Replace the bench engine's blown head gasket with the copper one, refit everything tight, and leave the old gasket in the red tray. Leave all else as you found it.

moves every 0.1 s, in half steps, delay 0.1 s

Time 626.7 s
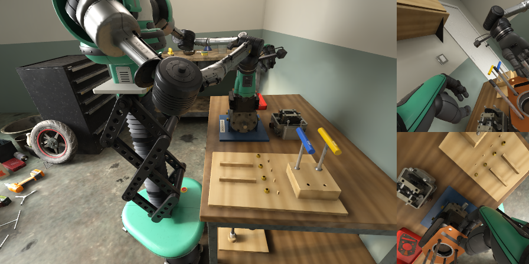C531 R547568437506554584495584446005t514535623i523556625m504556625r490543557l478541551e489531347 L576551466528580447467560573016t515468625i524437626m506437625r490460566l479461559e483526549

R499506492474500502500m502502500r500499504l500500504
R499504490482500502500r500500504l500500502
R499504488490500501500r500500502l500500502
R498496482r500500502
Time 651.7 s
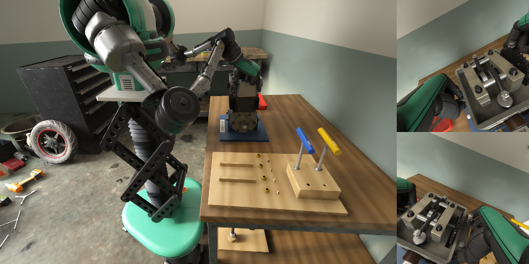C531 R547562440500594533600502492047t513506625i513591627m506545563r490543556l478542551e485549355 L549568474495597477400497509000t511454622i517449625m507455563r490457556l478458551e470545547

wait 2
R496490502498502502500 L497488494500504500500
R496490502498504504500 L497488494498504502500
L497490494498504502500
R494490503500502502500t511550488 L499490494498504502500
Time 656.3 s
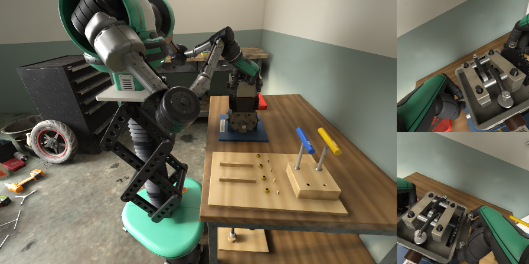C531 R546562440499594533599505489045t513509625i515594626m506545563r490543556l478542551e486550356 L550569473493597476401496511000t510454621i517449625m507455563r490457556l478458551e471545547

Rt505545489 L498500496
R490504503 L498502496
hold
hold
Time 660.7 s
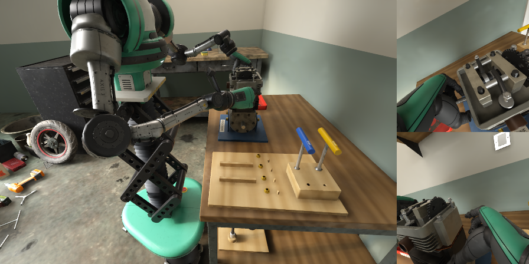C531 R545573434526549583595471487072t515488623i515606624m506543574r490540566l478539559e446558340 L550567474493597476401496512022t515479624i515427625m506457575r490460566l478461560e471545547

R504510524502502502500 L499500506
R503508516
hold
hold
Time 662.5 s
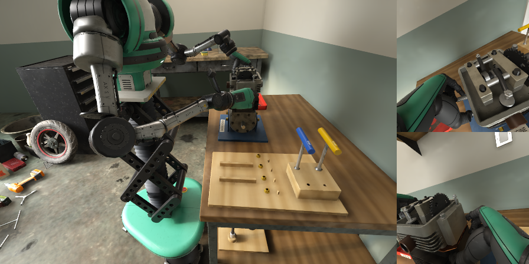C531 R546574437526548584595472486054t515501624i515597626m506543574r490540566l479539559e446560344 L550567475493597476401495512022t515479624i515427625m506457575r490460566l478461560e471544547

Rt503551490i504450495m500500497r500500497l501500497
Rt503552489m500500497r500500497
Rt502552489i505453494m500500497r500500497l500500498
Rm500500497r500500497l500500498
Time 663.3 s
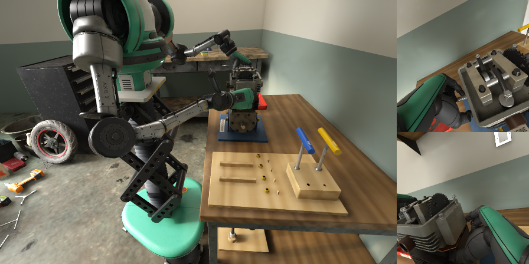C531 R546574436526548584595473486049t517503625i514592627m506544566r491540558l479540553e446560344 L550567474493597476401495512022t515479624i515427625m506457575r490460566l478461560e471544547

Rm500501498r500501499l500501499
Rr500501499l500501499
Rm500501499r500501499l500501499
Rt500550489r500502499
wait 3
Rt500550489i506451494
hold
hold
Rt499550489
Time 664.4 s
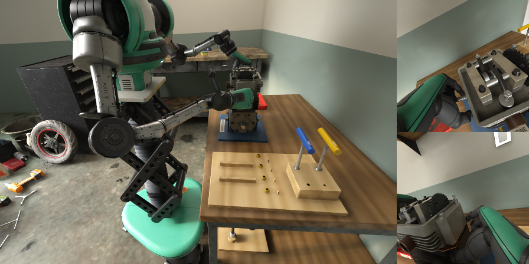C531 R546574437526548584595473485050t515504625i514593627m506545563r490543556l478542551e446560344 L550567474493597476401495512022t515479624i515427625m506457575r490460566l478461560e471544547

hold
hold
hold
hold
hold
hold
Rt498550489
hold
hold
hold
hold
hold
hold
hold
hold
Rt498550489
hold
hold
hold
hold
hold
hold
hold
Rt497550489
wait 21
Rt497550489
hold
hold
hold
hold
hold
hold
hold
hold
hold
hold
hold
Rt496550489
hold
hold
R502500502
hold
Rt497538494i505462498
Rt498513500i502487502
Rt500499500i500501500
Ri499501500
Rt500499500i500501500
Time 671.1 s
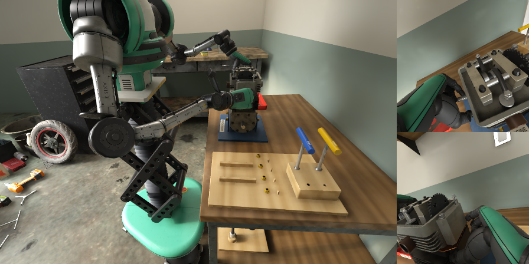C531 R546574437526548584595473485054t515501625i514595627m506545563r490543556l478542551e446560344 L550567474493597476401495512022t515479624i515427625m506457575r490460566l478461560e471544547

Rt499499500i500501500
Rt499494500i501504499m500500502r500499501l500499501
Rt500487498i502507498m500499506r500497503
Ri502510497m500498507r500498506l501498505
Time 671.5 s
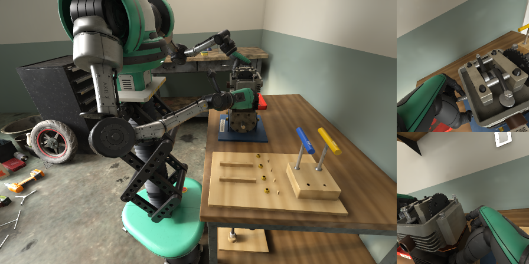C531 R546574437527548584595472486060t514496625i514597626m506545564r490542557l478541551e446560344 L550567475493597476401495512022t515479624i515427625m506457575r490460566l478461560e471544547

Rt501494499i502511497m500499507r500499504l501499504
Ri500506498m500500505r500500503
Ri500501499m500501504r500500502l500500502
hold
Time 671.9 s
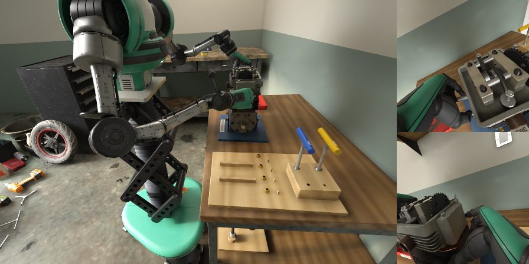C531 R546574437527548584595472486072t515487623i516607623m506543573r490540562l479540555e446560344 L550567475493597476401495512022t515479624i515427625m506457574r490460566l478461560e471544547

Rm500500501r500500502l500500502
Rr500500502l500500502
R500498498r500500502
R499496494r500500502l500500502 Lm500499500
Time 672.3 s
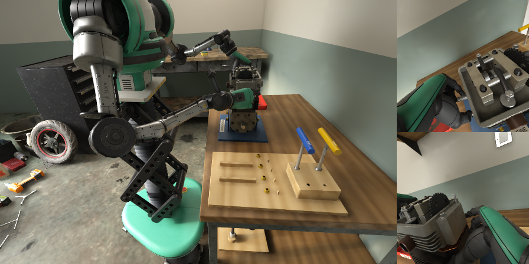C531 R546574437527548584595472486072t515487623i516605623m506544574r490540564l478539558e446560344 L550567475493597476401495512022t515479624i515427625m506457574r490460566l478461560e471544547

R497492488
R495490484
hold
hold
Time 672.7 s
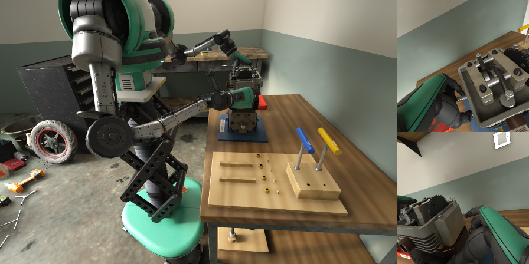C531 R545573435527548584595472486072t515487623i516605623m506544574r490540566l478539560e446559342 L550567475493597476401495512022t515479624i515427625m506456574r490460566l478461560e471544547

hold
R500498498498500500500 Lt500499500i500499500m500500501
R499486490491502507500 L504502496502506496500t500495500i500504500
R499472484481502514500 L505502493501508492500
R501464488472504521500 L503502494501508494500t500495500
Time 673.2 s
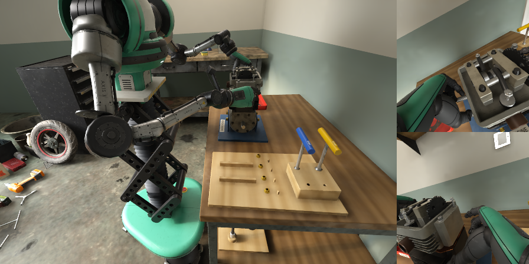C531 R545570433525554580596475487072t515487623i516605623m506544574r490540566l478539560e448557339 L550567474495597477401498514017t515475624i515430625m506456574r490460566l478461560e471544547

R504466496464506525500 Li500504500m500500501
R506466503460506528500e583482505 Lt500496499i501504499m500500501
R507466505459506530500 Lt501486496i502514496m500500497r500500498l501499498
R507466507459506530500 Lt502476492i503522493r500500497
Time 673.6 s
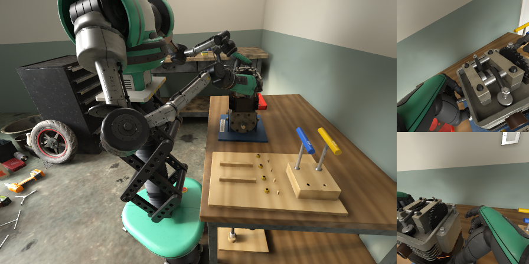C531 R546565432516576563599490488072t515487623i516605623m506544574r490540566l478539560e462553339 L551568474495597477401499516007t516468623i516437624m506456573r490460566l479461559e471544547

R505472512460504528500 Lt502479492i503519493m500500497r500500497l501500497
R506486522472502519500 L500500500t499513504i498488504m500500502r500500502l500500501
R505502530485502509500 Lt498521506i497482506r500500502
R502508522 Lt498522505i496481505l500500502
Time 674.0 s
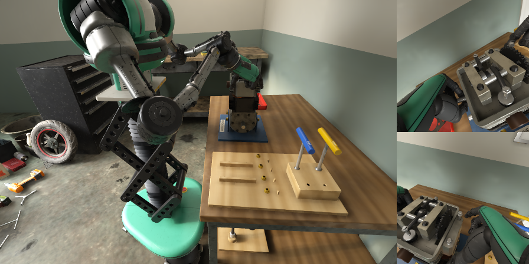C531 R546562436505589546599501487072t515487623i516605623m506544574r490540566l478539560e477552348 L551568474495597477401499516006t515468624i516437625m506456572r490460565l479461559e471544547

Lt500507501i499495501m500500502r500500501
Lt500500499i500501500
Lt500497499m500500502
Lt500498500m499500502
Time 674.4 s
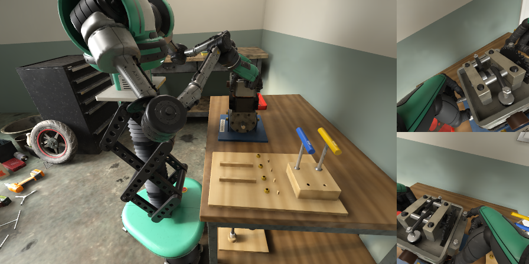C531 R546563437505589545599501486072t515487623i516605623m506544574r490540566l478539560e478552350 L551568474495597477401499516016t515475624i515431626m507456574r490460566l479461559e471544547

Li500501499
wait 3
Lm500500501
hold
Rt500510501i500488502 Lt500495500i500503500
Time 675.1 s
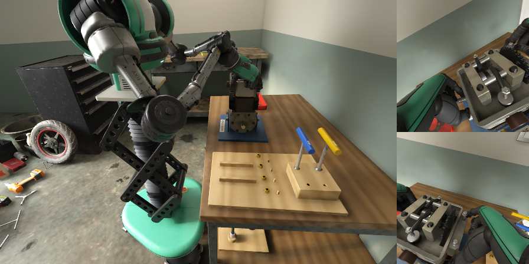C531 R546563437506589545599501487072t515487623i516605623m506544574r490540566l478539560e477552350 L551568474495597477401499516013t515473624i515433625m506456574r490460566l479461559e471544547

R498496502 L502500496m501500500
R498494504t499508501i499490501 Lt500495500i500503500
R498494504t499507500i499493500 Lt500496500i500503500
R498496504t500507500i500493500 L500502498t500496500i500503500m499500500
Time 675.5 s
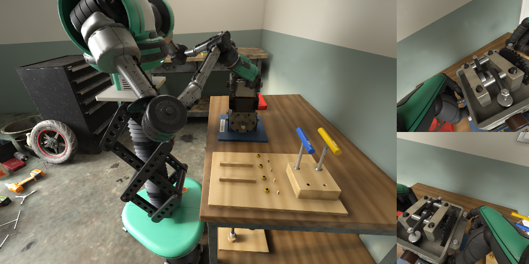C531 R546562437505589545599501486054t515499624i515592625m506544574r490540566l478539560e478552350 L551568473495597477401499516006t515467624i515436625m507457574r490460566l479461559e471544547

Ri500493500 Lt500496500i500504500
Rt500502500i500497500 Lt500496500i500504500
R500498500t501518500i501480500m500500499r500500499l501500499 Lt500496500i500504500m500500501
Rt503538496i504462495m500500497r500500497l501500497 Lt500495500i501504500
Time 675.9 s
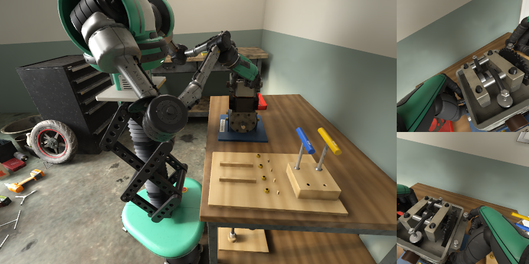C531 R546562438505589545599501486048t514503624i514589625m506544574r490540566l479539559e478552350 L551568473495597477401499516000t515462625i516441625m506457573r490460566l479461559e471544547

Rt504553488i506448486 Lt500495500i501504500
Rm500500497r500500497l500500497 Lt500496500i501504500
Rt504553487i505449485m500500497r500500497 Li500504500
Rt504552487m500500497l500500498 Lt500499499i500502500
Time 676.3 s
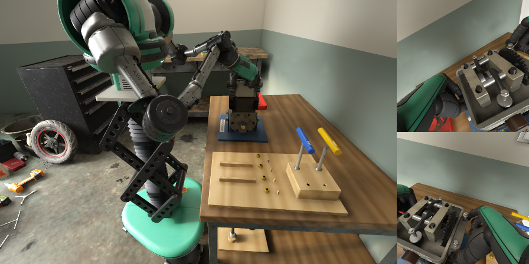C531 R546562438505589545599501486046t515505625i516589625m506544570r491540562l479540556e478552350 L551568473495597477401499516000t515459625i516445626m506456574r490460566l479461559e471544547

Rt504551487m500500497r500500497l501501498 Lt502483493i503516493m500500499r500500499l500500499
Lt505467482i507531481m500500497r500500497l500500497
Ri504447484m500500497r499500497l500501498 Lt507456471i509541469
L500498498i508539471m500500497r500500497l501500497
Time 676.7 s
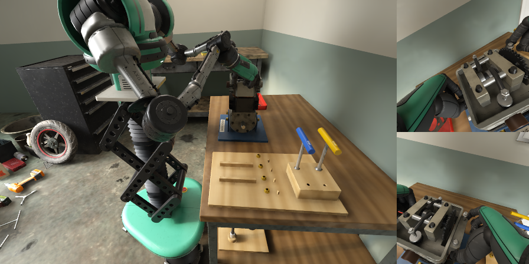C531 R546562438505589545599501486046t515505625i516589625m506544566r490540559l479541553e478552350 L551568473495597477401499516000t513456623i517449624m506456571r490460564l479461557e471544547

Rm500500497r500501498l500500498 Lt509459472i509538472m500500497r500500497
Lm500500497r500500497l501499498
R502500498500500500500t506550487m500501498l500501499 Lm500500497r500500497l500499498
Rr499501499 Lm500500497r500500497l500500498
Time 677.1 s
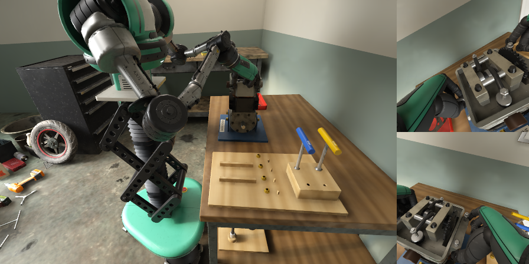C531 R546562438505589546599501487046t513506624i512589624m506544563r491541557l479541552e478552350 L550568473495597477401499516000t511454622i517449624m506456567r491460560l479460554e471545547

Lm500500497l500500498
Lm500500497r500499498l500499498
Rr500502499
Lm500499498
R502498498 Lr499499499l500499499
